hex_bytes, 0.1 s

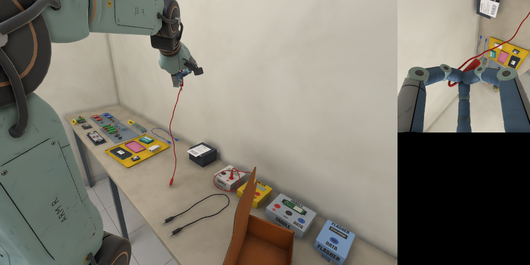R -59 111 676, 11 62 78, -91 37 -17, 1, tips 0 -9 132, 5 3 129, -9 6 132. Base. Camera 629, 0 43 90, 100 -1 0

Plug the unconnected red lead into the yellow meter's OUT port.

8DC7A689C86888C880FF2800800800800800800800800800800800800
